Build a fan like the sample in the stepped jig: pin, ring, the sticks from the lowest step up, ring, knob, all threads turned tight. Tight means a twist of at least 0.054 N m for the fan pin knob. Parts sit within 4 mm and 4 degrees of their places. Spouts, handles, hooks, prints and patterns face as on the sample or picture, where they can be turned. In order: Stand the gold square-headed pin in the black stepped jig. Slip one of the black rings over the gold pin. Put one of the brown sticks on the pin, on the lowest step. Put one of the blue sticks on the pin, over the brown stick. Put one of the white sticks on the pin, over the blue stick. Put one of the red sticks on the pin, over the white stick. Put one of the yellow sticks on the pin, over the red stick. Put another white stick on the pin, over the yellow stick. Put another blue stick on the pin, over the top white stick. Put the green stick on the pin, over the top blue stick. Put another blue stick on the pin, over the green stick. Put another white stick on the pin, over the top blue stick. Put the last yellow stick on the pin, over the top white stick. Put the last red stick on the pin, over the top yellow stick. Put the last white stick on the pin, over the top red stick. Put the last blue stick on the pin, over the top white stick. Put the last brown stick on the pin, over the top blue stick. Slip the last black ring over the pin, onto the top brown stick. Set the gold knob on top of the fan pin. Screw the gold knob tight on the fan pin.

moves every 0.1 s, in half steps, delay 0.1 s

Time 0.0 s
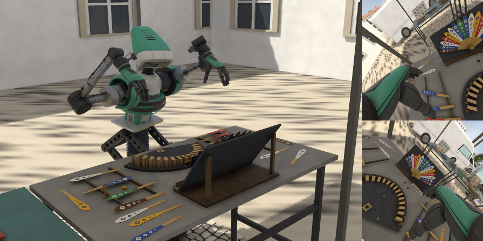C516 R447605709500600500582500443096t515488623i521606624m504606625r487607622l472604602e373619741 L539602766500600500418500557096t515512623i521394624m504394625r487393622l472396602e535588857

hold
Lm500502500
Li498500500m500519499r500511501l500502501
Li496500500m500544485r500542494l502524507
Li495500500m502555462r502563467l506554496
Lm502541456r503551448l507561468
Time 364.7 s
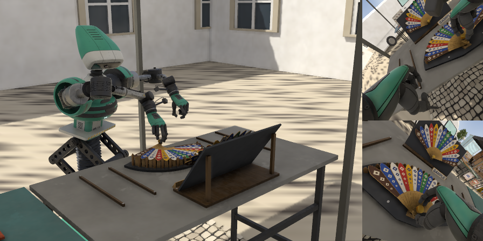C516 R470668746500600500556500417025t515527624i524566626m506567625r490540566l478539560e408593702 L492660804500600500435500576017t517476607i517431608m507457574r490460566l479461560e454617906

Rt500503500i500495500m500495500
Rt500503500m500497500
Rt501508498i499497499m500495498r500500499l501500499
Rt502518494i498493497m499492496r500500497l501500497
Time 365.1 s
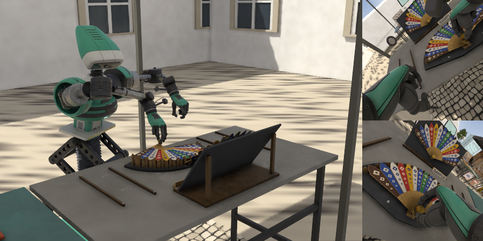C516 R470669746500600500556500417018t515530624i524562625m506563625r490540566l479539559e408594702 L492660804500600500435500576017t517476607i517431608m507457574r490460566l479461560e454617906

Rt502525490i498489495m499488494
Rr500500497l501500497
Rt501517494i499491497m500490496r500500497l501500498
R500498500500502500500t500515495i499492498m500491497l500500498
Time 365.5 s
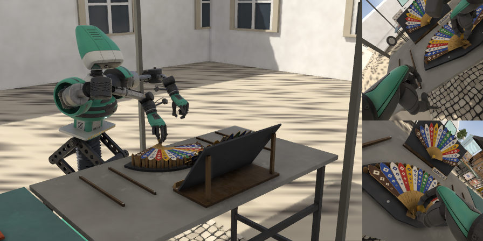C516 R470669746500600499556500417014t516533623i524561624m506562624r490540562l479539556e408594702 L492660804500600500435500576017t517476607i517431608m507457574r490460566l479461560e454617906

R500498500500510500500r500500497l500500498
R500498500500522500500l500500498
R500498500500532500500i498493498r500501497l500501498e518498520
R500500500500538500500t501514496r500501497l500501498
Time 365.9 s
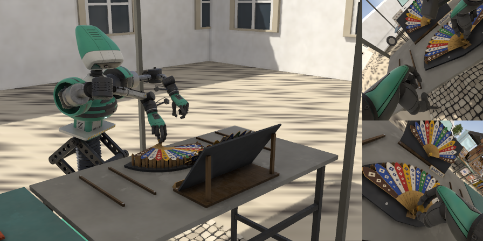C516 R470669746500600500544500410014t515532623i524561625m506562625r490540559l479540553e410594704 L492660804500600500435500576017t517476607i517431608m507457574r490460566l479461560e454617906

R500500500500542500500t501513496i498494498m500492497
R498500501500542500500t502513496r500501498l500501498
R500498500500542500500t503513496i499495498m500493497
R500498500500538500500m500493498r500501499l500501499
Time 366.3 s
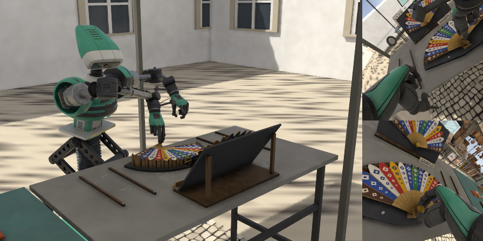C516 R470669745500600500516500401015t513532624i523560625m506562625r490541557l478541551e415596708 L492660804500600500435500576017t517476607i517431608m507457574r490460566l479461560e454616906

R500498500500530500500r500502499
R500498500500520500500t504514495m500492497
Rt503515495i499494498m500491496
Rt503513496i499495499
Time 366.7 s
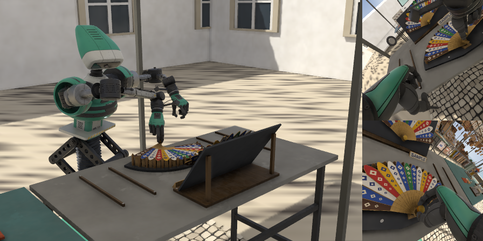C516 R471669745500600500501500400014t514532623i524560624m506563625r490543556l478542551e417597710 L492660804500600500435500576017t517476607i517431608m507457574r490460566l479461560e454616906

Rt503515495i499494498m500490496
Rt504518494i499493498m500489496
Rt502510497i499496499m500494498
R500496500t500501500i499500500m500499500
Rt500499500i500501500m500501500
Rt500499500i500502500m500501500
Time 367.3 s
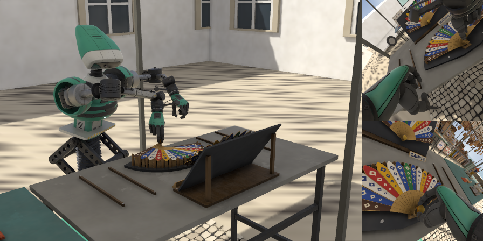C516 R471669745500600500501500400017t514530624i524561625m506564625r490543556l478542551e417597710 L492660804500600500435500576017t517476607i517431608m507457574r490460566l479461560e454616906

R498498501t500499500i500502500m500502500
Rt500498500i500503500m500503500
R498488499t501492500i500509500m500508499r500499502l500499501e497480505
R499464498t501490500i500510500m500508500r500498506l501498506e492456508
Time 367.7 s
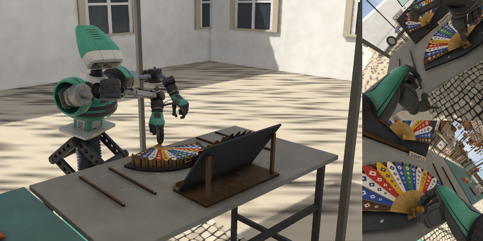C516 R470668745500600500501500400025t514527624i524565625m506568625r490543556l478541551e416596711 L492660804500600500435500576017t517476607i517431608m507457574r490460566l479461560e454616906

R497448480500486500500i500509500r500499504l500499504e469448486
R487450444500456500500m500503500r500497504l500499503e435458443
R476468411500430500500r500498504l500500502
R472476396502416499500m500501500
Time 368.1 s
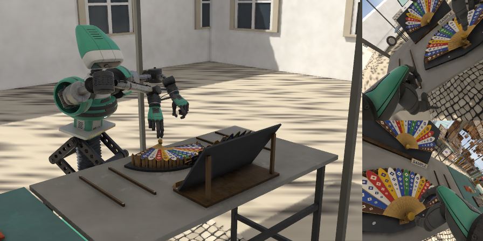C516 R468659736500600500527500404040t515519624i524574625m506574625r490540562l478540556e404588701 L492660805500600499435500576017t517476607i517431608m507457574r490460566l479461560e454617906

R465482402502414499500
R454484415500412500500r500500502l500500502
R442484431500412500500
R432482442500414500500r500501501
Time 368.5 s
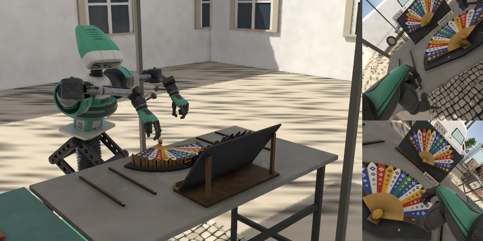C516 R459655717500600500578500438040t515519624i524574625m506575625r490539565l478540558e371594682 L492660804500600499435500576017t517476607i517431608m507457574r490460566l479461560e454616906

R440486456499430498500r500501501l501499502
R467492476499462498500
hold
hold
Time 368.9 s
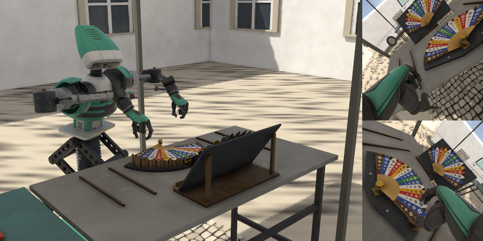C516 R451654712501600500594499466041t515519624i524574625m506575625r490540566l479539560e352603679 L492660804500600500435500576017t517476607i517431608m507457574r490460566l479461560e454616906

hold
R498500501500500500500
hold
hold
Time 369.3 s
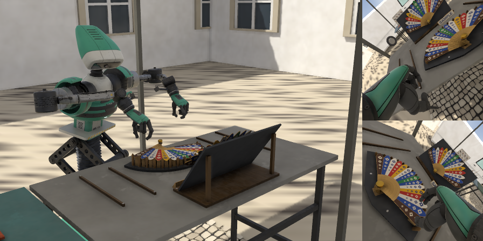C516 R451654712501600500594499466041t515519624i524574625m506575625r490540566l479539560e352603679 L492660804500600500435500576017t517476607i517431608m507457574r490460566l479461560e454616906

Re503520495
Re505530495
Re505534495 Le499504498
Re506534498
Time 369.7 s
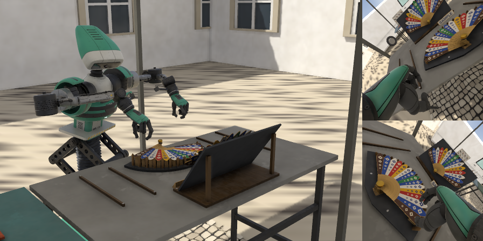C516 R451654712500600500594500466041t515519624i524574625m506575625r490540566l479539560e353608679 L492660804500600500435500576017t517476607i517431608m507457574r490460566l479461560e455617906

R500498500500500500500e503528497 Le499494498
R500502500e508530500
Re506526500
Re506530500
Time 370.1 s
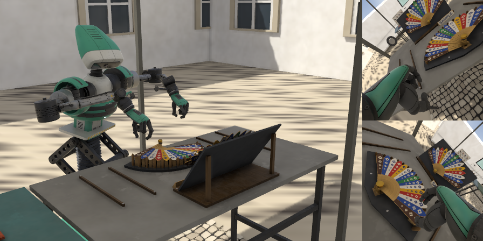C516 R451654712500600500594500466041t515519624i524574625m506575625r490540566l479539560e353614678 L492660804500600500435500576017t517476607i517431608m507457574r490460566l479461560e454617906

R500498500e502530499
Re504532501
Re507534502
Re507536502
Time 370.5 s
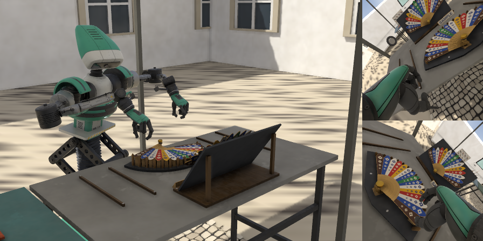C516 R451654712500600500594500466041t515519624i524574625m506575625r490540566l479539560e354620678 L492660804500600500435500576017t517476607i517431608m507457574r490460566l479461560e454616906

Re507538504
Re510542506
Re510546508
R501498502e513554509
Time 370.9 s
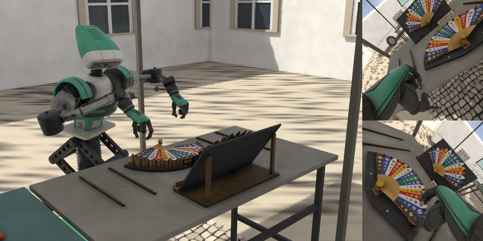C516 R451654712500600500594500466041t515519624i524574625m506575625r490540566l479539560e356629679 L492660804500600500435500576017t517476607i517431608m507457574r490460566l479461560e454617906

Re518558514
Re519564518
Re521568523
R500498500e525572531
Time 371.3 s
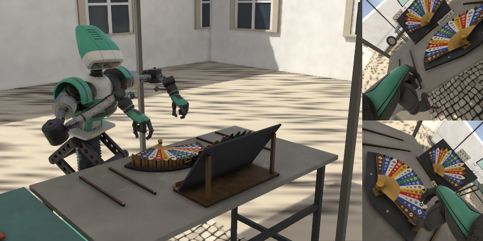C516 R451654712500600500594500466041t515519624i524574625m506575625r490540566l479539560e360641683 L492660804500600500435500576017t517476607i517431608m507457574r490460566l479461560e454617906

R499498498e519554526
Re509526512
hold
hold
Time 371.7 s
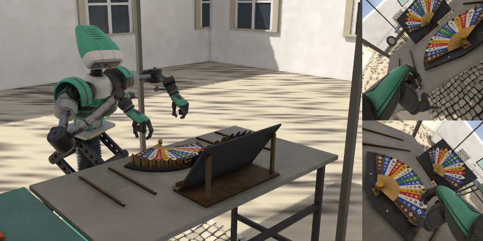C516 R451654712500600500594501466041t515519624i524574625m506575625r490540566l479539560e362649686 L492660804500600500435500576017t517476607i517431608m507457574r490460566l479461560e454617906

R501500502499500498500
R496500499499496498500
R468496488500470500500
R435490474501438502500e391466488
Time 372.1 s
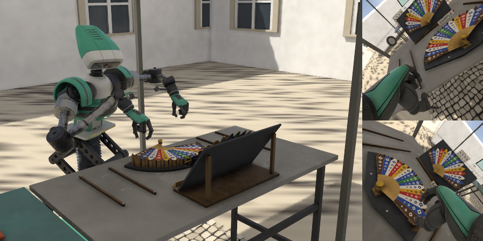C516 R449654711500600500596500473041t515519624i524574625m506575625r490540566l479539560e358647686 L492660804500600500435500576017t517476607i517431608m507457574r490460566l479461560e454617906

R422486472500426500500e381466497
R425486477499432498500e412494513
R444488486500450500500
R462494492500466500500
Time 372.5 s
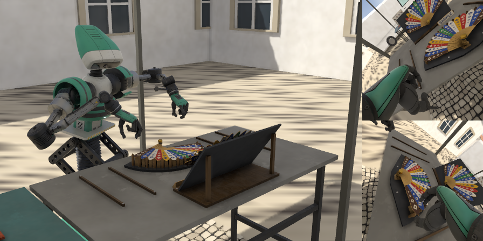C516 R434651706501600500598499518041t515519624i524574625m506575625r490540566l479539560e340645687 L492660804500600500435500576017t517476607i517431608m507457574r490460566l479461560e454617906

R480496495501482502500
hold
hold
R500500500500500500500
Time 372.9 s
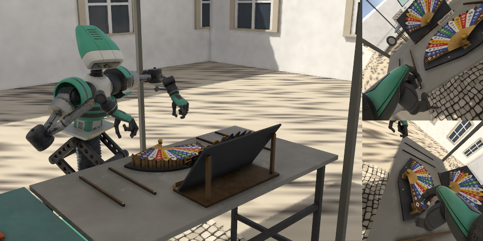C516 R432651706500600500596500526041t515519624i524574625m506575625r490540566l479539560e339646688 L492660804500600500435500576017t517476607i517431608m507457574r490460566l479461560e454617906

R500500500
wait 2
R515502517500496500500t500504500i500496500m500496500
R533504537500492500500t501506499i500498500m500497499r500500499l500500499
R554508560500490500500t500501500m500498500r499500500e554474477
